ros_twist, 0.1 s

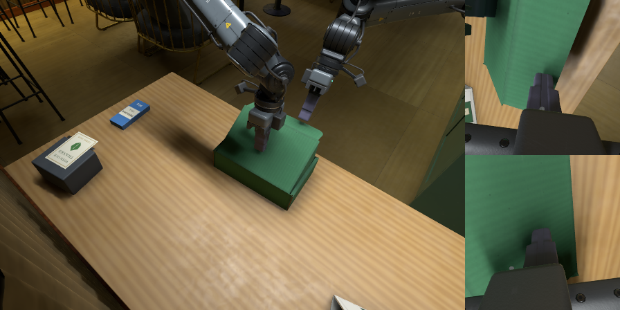R 310 1 127, 12 6 -99, 99 1 12, 0. L 175 56 168, 46 -1 -89, -89 -8 -46, 0. Base. Camera 775 205 678, -55 -34 -77, -57 82 5

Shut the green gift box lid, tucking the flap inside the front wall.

right_twist: {linear: {x: 0.000, y: 0.000, z: 0.000}, angular: {x: 0.00, y: 0.00, z: 0.00}}
right_gripper: {position: 0.000}
left_twist: {linear: {x: 0.005, y: -0.048, z: -0.009}, angular: {x: -0.02, y: 0.07, z: -0.13}}
left_gripper: {position: 0.000}
cmd_vel: {linear: {x: 0.000, y: 0.000}, angular: {z: 0.00}}
